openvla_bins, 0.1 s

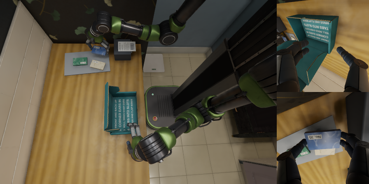R -251 -274 869, -6 35 93, 98 18 0, 84, tips 0 -50 145, 12 52 147, -12 51 146. L -41 203 647, -35 -19 92, -14 98 15, 75, tips 0 47 145, 12 -45 146, -12 -45 146. Base. Camera 1675, 7 -33 -94

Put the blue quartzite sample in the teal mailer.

134 128 117 122 131 139 141 128 128 128 128 128 128 128 128 128 128 128 128 128 128 128 152 128 128 128 128 128 128 128 128 128 128 128 128
